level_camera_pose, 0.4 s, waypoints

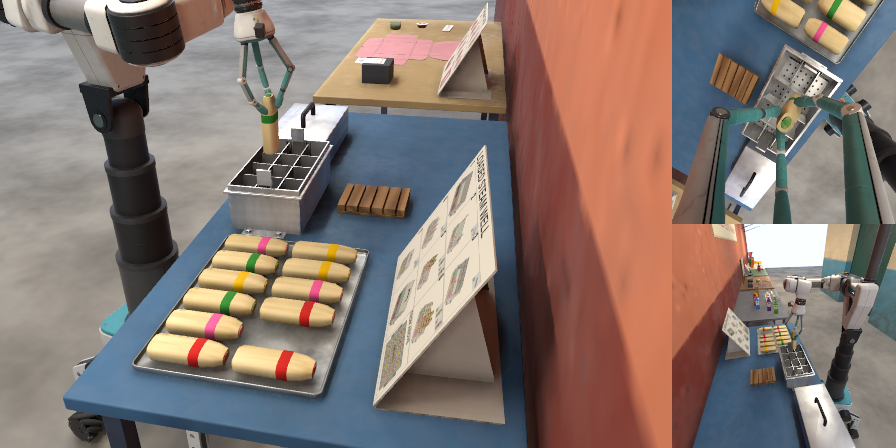R -145 424 1293, 17 98 -4, -96 18 22, 30, tips 0 -11 195, 26 8 198, -26 8 199. Base. Camera 689, -1 49 87, 100 1 0
R464606573517598496404518522030t500500500i500500500m500500500 B500500500

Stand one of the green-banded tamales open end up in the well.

R462615613517598496404518522016t500501500i481496495m518496495
